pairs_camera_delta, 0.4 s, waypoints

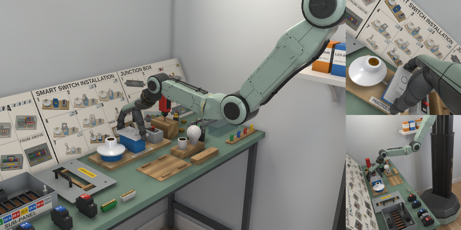R -164 70 1595, -3 93 36, -75 -26 61, 111, tips 18 -9 148, 31 121 150, 9 121 150, -13 52 67. Base. Camera 1518, 2 -94 -35

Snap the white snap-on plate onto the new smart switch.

position x=+1 y=+10 z=+3 rotation rx=-0.3 ry=+0.2 rz=-0.5 grip=-15 thumb thumb_x=+2 thumb_y=+38 thumb_z=+3 index index_x=-1 index_y=-18 index_z=+3 middle middle_x=+0 middle_y=-15 middle_z=+1 ring ring_x=+0 ring_y=+0 ring_z=+0 | base forward=+0 left=+0 turn_left=+0.0
